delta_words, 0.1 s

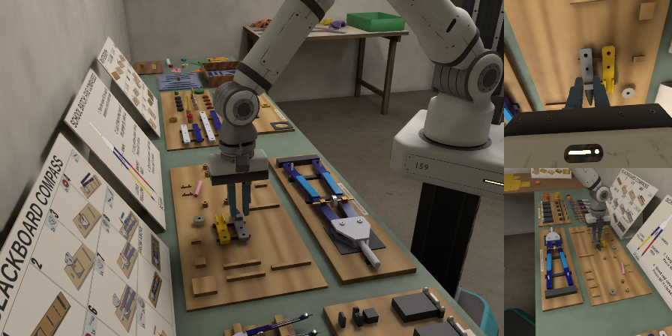R -32 458 742, 0 100 -1, -98 0 -22, 15. Base. Camera 511, -1 44 90, 100 1 0

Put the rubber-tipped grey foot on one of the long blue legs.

R right 0 tipaway 0 open 14 B500500500
